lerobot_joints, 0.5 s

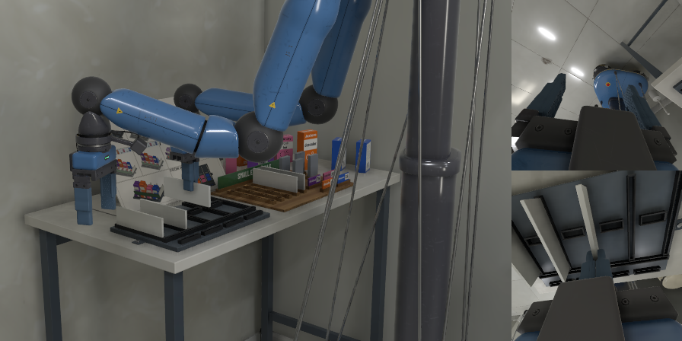R joints -6 7 90 0 -97 30, 479 -172 93, 0 0 -100, -41 -91 0, 5. L joints 15 13 97 0 -110 -15, 495 328 175, 0 0 -100, 0 -100 0, 94. Torso joints 832. Base. Camera -177 1686 640, 24 -94 -25, -97 -25 0
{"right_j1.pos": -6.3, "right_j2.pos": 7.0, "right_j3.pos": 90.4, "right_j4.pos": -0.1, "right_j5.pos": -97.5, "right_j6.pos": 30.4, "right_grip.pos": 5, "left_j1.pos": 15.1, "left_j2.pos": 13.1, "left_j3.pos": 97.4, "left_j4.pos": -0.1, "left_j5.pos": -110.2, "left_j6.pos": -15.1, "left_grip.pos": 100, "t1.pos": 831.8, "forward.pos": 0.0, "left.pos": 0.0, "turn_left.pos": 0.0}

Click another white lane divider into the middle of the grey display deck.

{"right_j1.pos": -6.9, "right_j2.pos": 7.5, "right_j3.pos": 87.0, "right_j4.pos": 0.1, "right_j5.pos": -94.3, "right_j6.pos": 31.1, "right_grip.pos": 0, "left_j1.pos": 15.2, "left_j2.pos": 13.1, "left_j3.pos": 97.3, "left_j4.pos": 0.0, "left_j5.pos": -110.2, "left_j6.pos": -15.2, "left_grip.pos": 100, "t1.pos": 831.9, "forward.pos": 0.1, "left.pos": 0.0, "turn_left.pos": 0.0}
